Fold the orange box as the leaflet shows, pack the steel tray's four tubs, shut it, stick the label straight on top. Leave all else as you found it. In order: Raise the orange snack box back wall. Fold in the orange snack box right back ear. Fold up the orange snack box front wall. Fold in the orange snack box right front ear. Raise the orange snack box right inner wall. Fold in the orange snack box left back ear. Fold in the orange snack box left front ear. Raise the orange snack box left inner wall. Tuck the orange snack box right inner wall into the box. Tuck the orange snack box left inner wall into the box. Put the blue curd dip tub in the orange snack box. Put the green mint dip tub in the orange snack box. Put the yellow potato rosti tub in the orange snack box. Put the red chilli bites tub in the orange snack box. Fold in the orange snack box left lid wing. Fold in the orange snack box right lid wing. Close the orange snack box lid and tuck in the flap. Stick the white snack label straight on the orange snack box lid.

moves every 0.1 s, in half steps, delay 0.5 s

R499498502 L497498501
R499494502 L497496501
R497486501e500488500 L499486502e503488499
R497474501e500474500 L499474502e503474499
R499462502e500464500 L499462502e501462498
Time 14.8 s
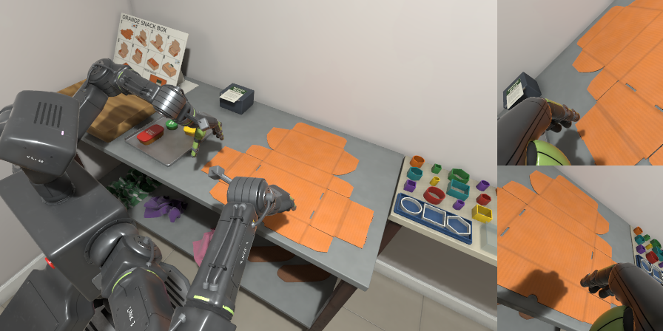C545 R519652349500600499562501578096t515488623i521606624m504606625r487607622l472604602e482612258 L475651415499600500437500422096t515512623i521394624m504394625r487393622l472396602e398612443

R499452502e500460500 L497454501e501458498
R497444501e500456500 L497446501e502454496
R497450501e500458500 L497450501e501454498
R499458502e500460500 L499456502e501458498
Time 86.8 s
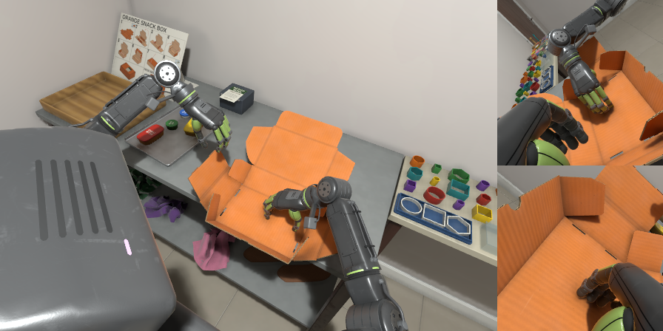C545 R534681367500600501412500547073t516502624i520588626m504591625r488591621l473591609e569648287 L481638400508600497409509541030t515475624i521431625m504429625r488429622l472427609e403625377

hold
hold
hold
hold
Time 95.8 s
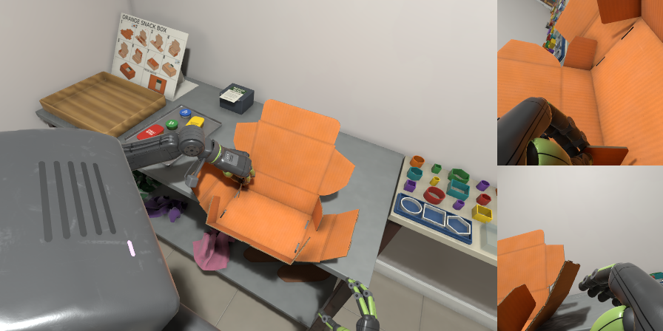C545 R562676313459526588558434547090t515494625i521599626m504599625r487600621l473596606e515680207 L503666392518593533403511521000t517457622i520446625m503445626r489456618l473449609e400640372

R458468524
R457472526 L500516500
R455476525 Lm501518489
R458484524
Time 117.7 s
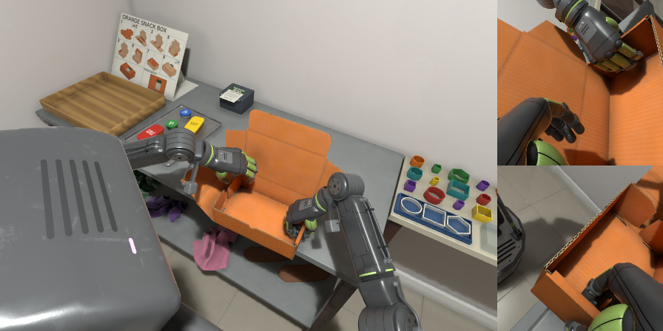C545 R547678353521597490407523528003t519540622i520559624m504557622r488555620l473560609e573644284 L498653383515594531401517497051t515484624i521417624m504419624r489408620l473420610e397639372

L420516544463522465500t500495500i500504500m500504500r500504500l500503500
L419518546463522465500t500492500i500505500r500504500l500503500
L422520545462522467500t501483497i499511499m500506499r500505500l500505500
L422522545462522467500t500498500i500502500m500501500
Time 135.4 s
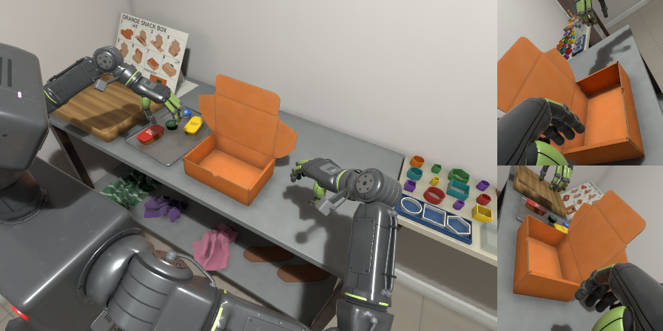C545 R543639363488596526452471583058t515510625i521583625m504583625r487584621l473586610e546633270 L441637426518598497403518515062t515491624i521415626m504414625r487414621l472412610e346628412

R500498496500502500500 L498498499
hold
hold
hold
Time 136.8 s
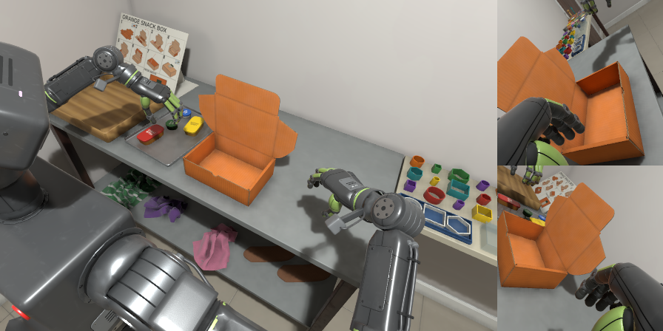C545 R549636355488594532466466588060t515509625i521584625m504584625r487585621l473587610e542629255 L441637426517598497403517515062t515491624i521415626m504414625r487414621l472412610e346628412

Lt500517499i502484499m502483501r502543461l507546481
Lt500513498m502485499r502530454l506543457
Li501493498r502513465l503521454
Lr501502485l500503472
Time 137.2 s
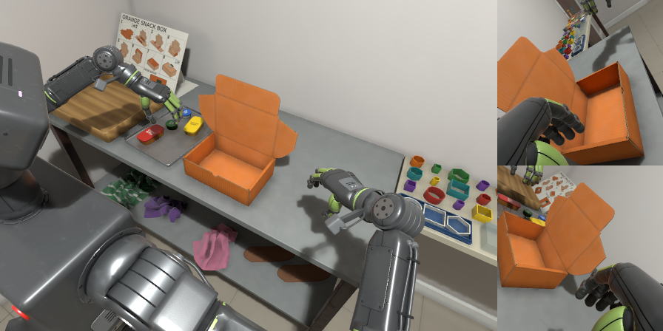C545 R549636355488594532466466588060t515509625i521584625m504584625r487585621l473587610e542629255 L441637426517598497403517515064t515493624i521413626m504414625r487415621l472412609e346628412

Ll500499493
Lr500500498l501500498
Lr500500498
Lr500500498l500499498
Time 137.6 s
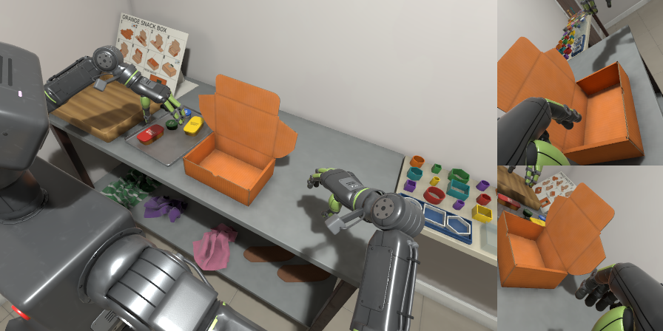C545 R549636355488594532466466588060t515509625i521584625m504584625r487585621l473587610e542629255 L441637426517598497403517515096t515511623i523396625m506396626r489459577l480462578e346628412

Lr500500498
L496498518504494502500t500494502i500503501m500501501
L496498565510476507500t501485503i500505501m500506501r500500498l500500499
L497498602515462511500t500492501i500508500m500509500r500500499
L496500617517458515500i500507500m500511500
L495506619519458516500t500495499i500506499m500511500
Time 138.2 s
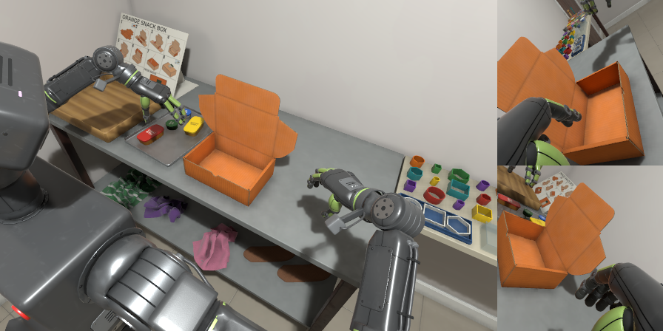C545 R549636355488594532466466588060t515509625i521584625m504584625r487585621l473587610e542629255 L441637426517598497403517515096t515512623i524396625m506394625r490460568l479461560e346628412

L497516616520460514500t500498499i500501499m500505500l500500501
L498530609517466510500t500496500i500503500m500504500
L497544607515470509500t500499500i501500500m500501500
L495556606514474509500t500491500i500504500m500505499r500499499l500500499e539506507
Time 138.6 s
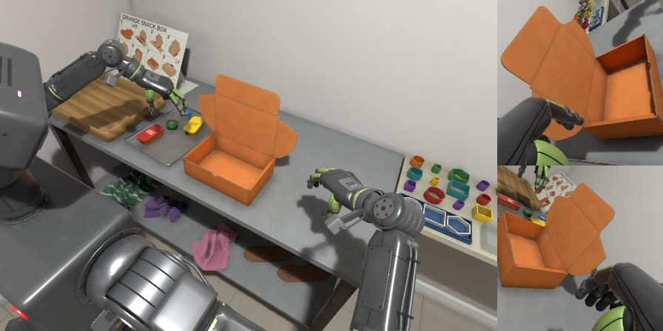C545 R549636355488594532466466588060t515509625i521584625m504584625r487585621l473587610e542629255 L440638442510599508401511497083t515501625i523404627m506401625r490460566l479461559e349626414

L495566601512476508500t500498500i500501500m500501500r500499500l501500500e543506507
L495570601512476508500t500494500i500502500m500503500l500500499
L497572600515478507500t500503500m500499500l500500501
L497562582513482506500m500499500
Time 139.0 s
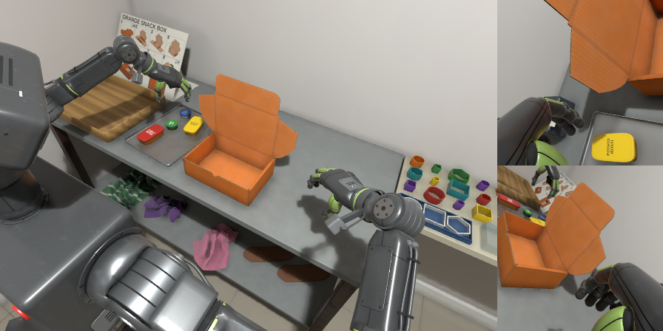C545 R550636355488594532466466588060t515509625i521584625m504584625r487585621l473587610e542629255 L440643467497598520404503471074t515498624i523408626m506409626r490460566l479461560e357623416

L498532543507490503500
L497506512
Ll500500499
hold
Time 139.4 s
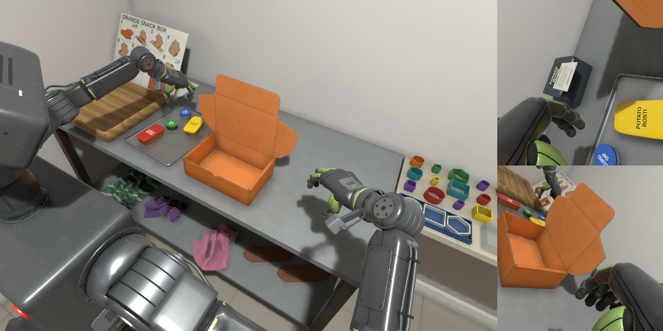C545 R549636355488594532466466588060t515509625i521584625m504584625r487585621l473587610e542629255 L439657490486596526411500455066t515492624i524410626m506412625r490459566l479461559e367625418

L499510502
L503534504
L505552503
L504552500
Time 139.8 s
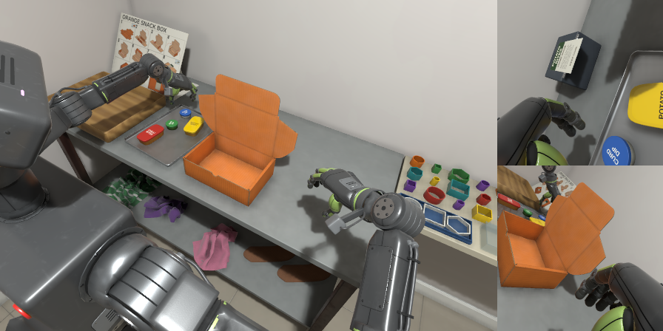C545 R550637355488594532466466588060t515509625i521584625m504584625r487585621l473587610e542629255 L439664498483594529414500449070t515496624i524411626m506411625r490459566l478461560e375626418

R496496498 L503544499
L498540499
L498532499
L498518499
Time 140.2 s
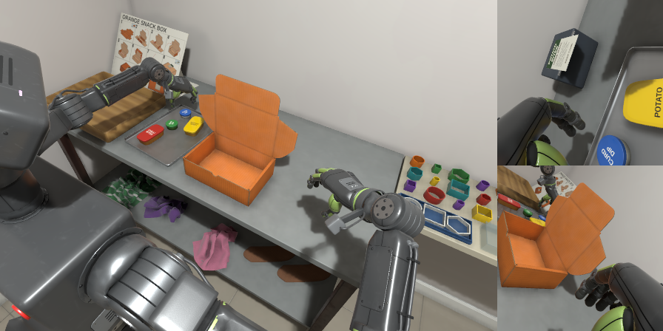C545 R550637355488594532466466588060t515509625i521584625m504584625r487585621l473587610e542629255 L439669499483594529414500449070t515496624i524411626m506411625r490459566l478461559e376627418

hold
hold
Lt500491500i500508500m500510500
Lt500488500i500511500m500512500
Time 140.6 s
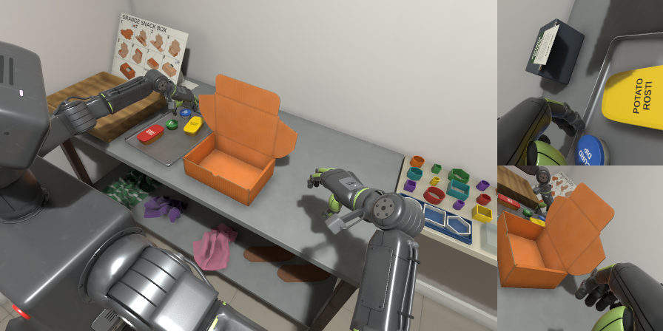C545 R549636355488594532466466588060t515509625i521584625m504584625r487585621l473587610e542629255 L440679499482594529414500449070t515496624i524411626m506411625r490459566l478461559e378632417

Lt500489500i500510500m500512500
Lt500490500i500511500m500507500
Lt500492500i500505500m500505500
Lt500503500i500506500m500500499
Lt500496499i499503499m500504499r500500499
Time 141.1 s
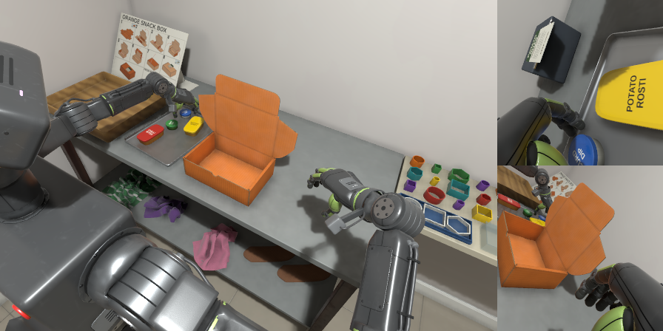C545 R549636355488594532466466588060t515509625i521584625m504584625r487585621l473587610e542629255 L440680499483594529414500449069t515495624i524411626m506411625r490459566l478461559e378633417

Lt501487498i499506499m500508498r500500497l501499498
Lt502478496i499507498m500510498
Li499508498r500500497l501499497
Lt501478496i499510498m499512497r500500497
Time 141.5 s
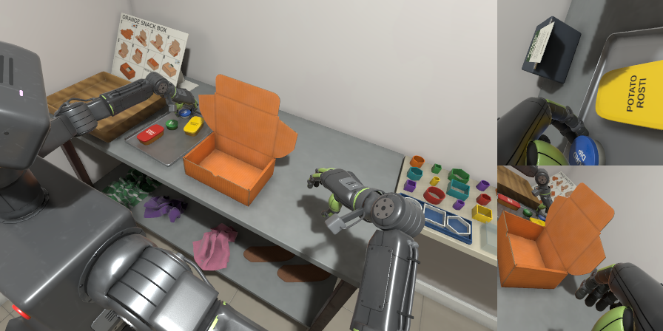C545 R549636355488594532466466588060t515509625i521584625m504584625r487585621l473587610e542629255 L440680499483594529414500449044t515484625i524425626m506423626r490459566l478461559e378633417

Lt501479496l500500498
Lr500500497l500500498
Ll500500498
Lr500500497l500499498
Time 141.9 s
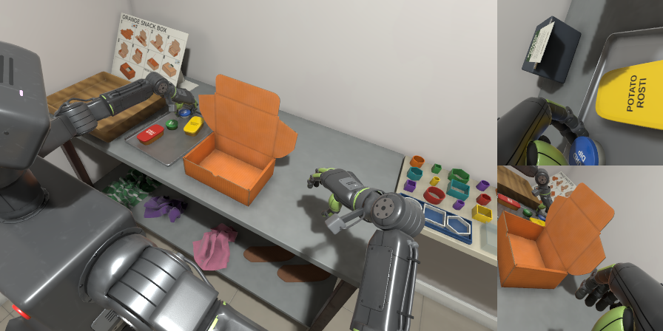C545 R549636355488594532466466588060t515509625i521584625m504584625r487585621l473587610e542629255 L440680499483594529414500449043t515483624i524426625m506425625r490459564l479460558e378633417

L496482498
L497446496r500499498l500499498
L496420485500502500500
L490422460500510500500e453474507
L482438430500522500500t500479495r499499499l500499499
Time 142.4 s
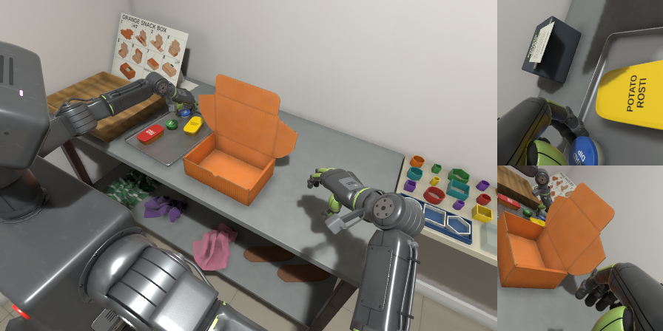C545 R549636355488594532466466588060t515509625i521584625m504584625r487585621l473587610e542629255 L440680499483594529414500449042t515483624i524427625m506425625r490459559l479460554e378633417

L475456398500532500500
L473468377498536499500
L472474370497538501500
L476474372497540501500
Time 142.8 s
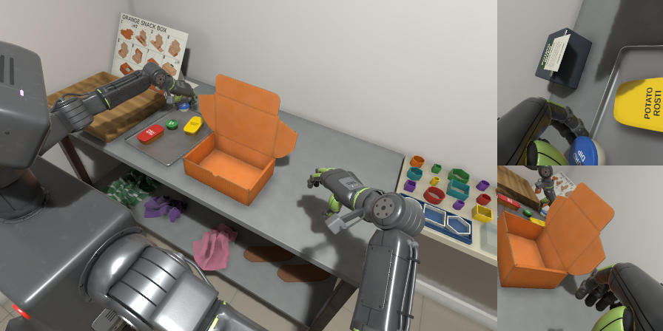C545 R550636355488594532466466588060t515509625i521584625m504584625r487585621l473587610e542629255 L440669497483594530413500451042t515483624i524427625m506425625r490459557l478459552e376630417

L481474374497540501500
L496476381497538501500e453488483
L521482397497536501500e486490496
L553486414498536499500
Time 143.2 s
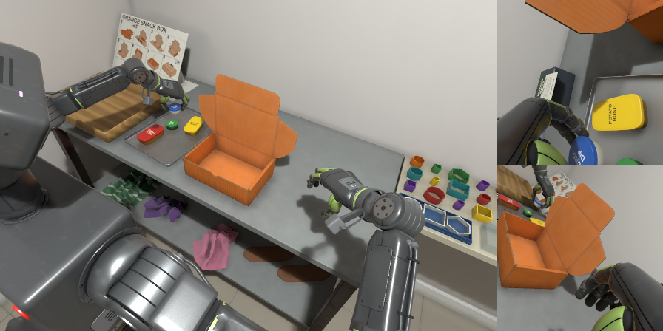C545 R549636355488594532466466588060t515509625i521584625m504584625r487585621l473587610e542629255 L436659475491594534404500472042t515483624i524427625m506425625r490458556l478458551e356629415

L587492432498536499500
L608496444497536501500
L618496451497534501500
L619498452498534499500
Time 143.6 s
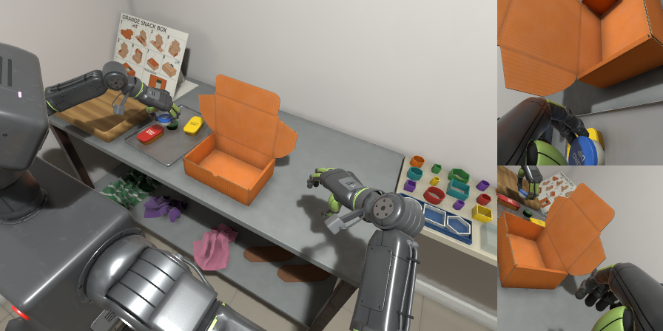C545 R549636355488594532466466588060t515509625i521584625m504584625r487585621l473587610e542629255 L434654449500594535400500500042t515483624i524427625m506425625r490458556l478458551e342628410

L614500454501534498500
L611506452501528498500
L605518450501518498500e598502497
L595532458
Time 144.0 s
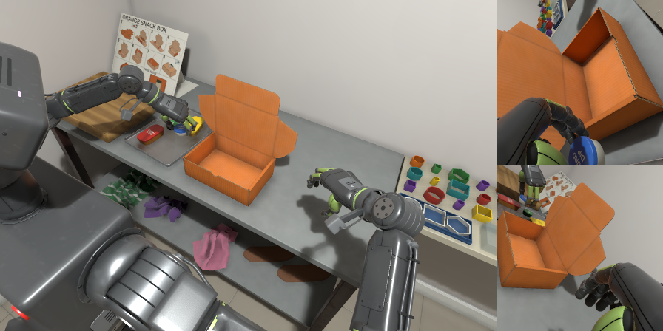C545 R549636355488594532466466588060t515509625i521584625m504584625r487585621l473587610e542629255 L453653435509594533404499526042t515483624i524427625m506425625r490458556l478458551e353629414

L576544480501502498500
L553552505
L535556529
L522554539
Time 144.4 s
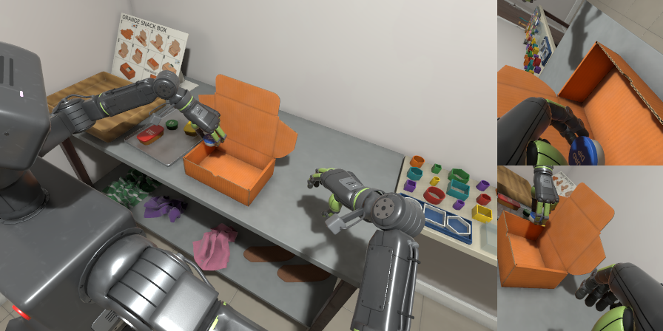C545 R550636355488594532466466588060t515509625i521584625m504584625r487585621l473587610e542629255 L476654426515594530411500546042t515483624i524427625m506425625r490458556l478458551e378630417

L512550530
L506550516
L501546507
L497538501t500487498i500506499m500507498
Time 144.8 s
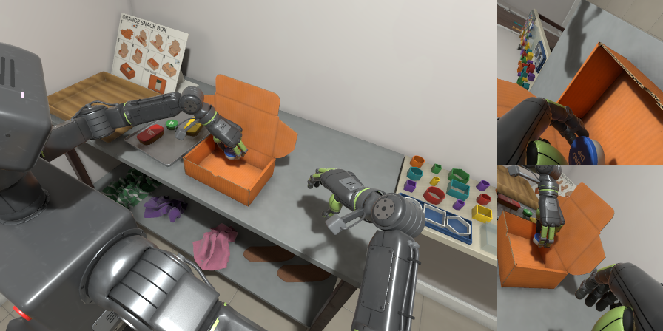C545 R550636355488594532467466588060t515509625i521584625m504584625r487585621l473587610e542629255 L494663421516594530413500549042t515483624i524427625m506425625r490458556l478458551e393633415

L498518499t500498500i500501500m500501500
Lt500502500i500498500m500498500
L498498499t500503500i500496500m500496500
Lt500507500i500491500m500492500r500501501l500501501
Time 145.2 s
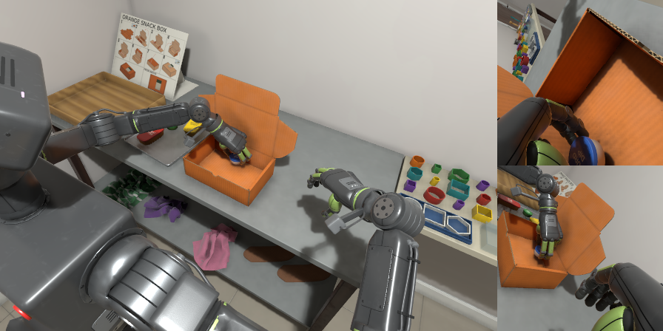C545 R549636355488594532466466588060t515509625i521584625m504584625r487585621l473587610e542629255 L498676427517594530413500549042t515483624i524427625m506425625r490458556l478458551e397638412

Li500492500r500501504l500500503
Lt500503500l500501504
Lm500499500r500501507l501502506
Ll501503505
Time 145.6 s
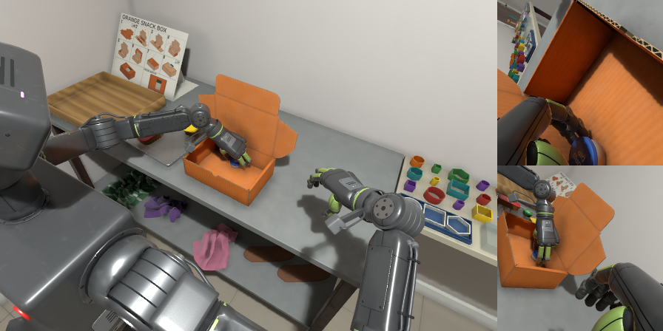C545 R549636355488594532466466588060t515509625i521584625m504584625r487585621l473587610e542629255 L498680427517594530413500549046t515485624i524425625m506423625r490458556l478458551e397640411

Lr500501504l501501504
Lr500500502l501501504
Ll501500504
hold
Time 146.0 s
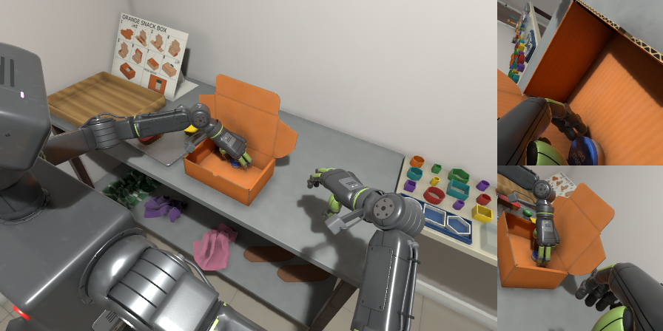C545 R549636355488594532466466588060t515509625i521584625m504584625r487585621l473587610e542629255 L498680427517594530413500549059t515491624i524417625m506416625r490459560l478459555e397640411

hold
L496466498l500500501
L495436496l500501500
L490420484l500500499
L481422469l500500498e486464516
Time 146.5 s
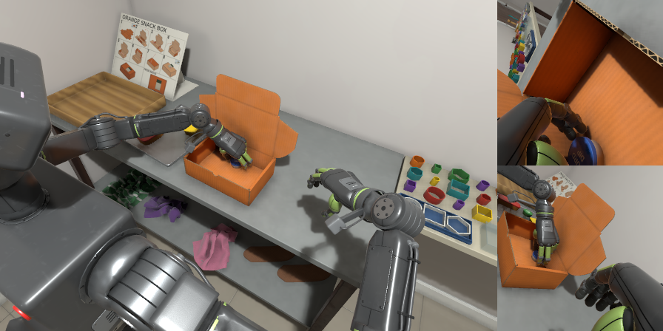C545 R549636355488594532466466588060t515509625i521584625m504584625r487585621l473587610e542629255 L498680427517594530413500549059t514490624i524417625m506416625r490460566l479461560e397640411

L472420456l500499498e479464517
L461426455t500501500i500499500m501499500e474472514
L430450489497492501500l500500499e442484515
L396476529496486500500t500502500i500497500m500498500
